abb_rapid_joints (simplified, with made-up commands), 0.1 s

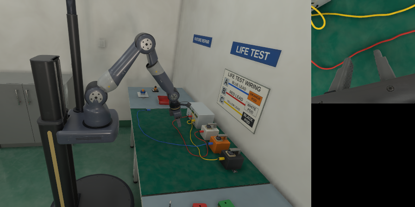R joints -4 47 94 10 20 2, 565 53 79, 32 8 -94, -8 -99 -11, 40. Torso joints 544. Base. Camera 184 -938 665, 19 89 -40, 98 -17 8
MoveAbsJ [-4.4,46.9,94.0,9.7,20.1,1.5], v10, fine, tool0;
g_MoveTo 39.6;
Set_torso [544.3];
Set_base [0.0,0.0,0.0];

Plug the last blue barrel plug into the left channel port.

MoveAbsJ [-12.9,45.7,95.8,-2.4,22.9,20.7], v500, fine, tool0;
Set_base [0.1,0.0,0.0];
